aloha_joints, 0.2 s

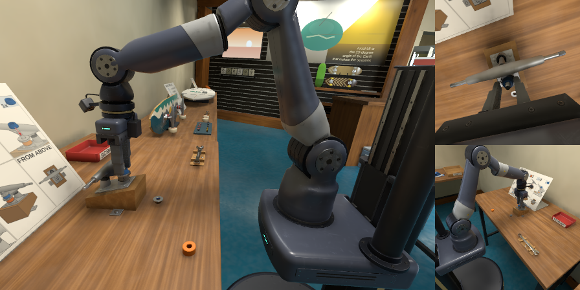R joints -7 34 77 0 70 6, 539 60 96, 0 0 -100, 2 -100 0, 28. Torso joints 449. Base. Camera 319 515 323, -1 -95 -33, -100 -2 7
[-0.122, 0.587, 1.336, 0.002, 1.217, 0.099, 0.25, 0.449, 0.000, 0.000, 0.000]

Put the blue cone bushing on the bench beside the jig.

[-0.123, 0.593, 1.348, 0.000, 1.196, 0.100, 0.25, 0.449, 0.000, 0.000, 0.000]
